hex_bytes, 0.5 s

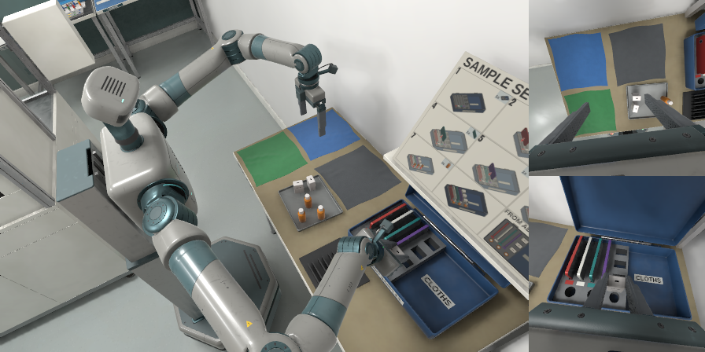R 238 948 421, 57 77 30, 45 1 -89, 39. L 33 809 893, 0 100 0, 40 0 -91, 128. Base. Camera 1078, -14 77 63, 98 18 0

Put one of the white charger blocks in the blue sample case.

B2F833BA47FC7E97FBC62805800803800800800000800800800
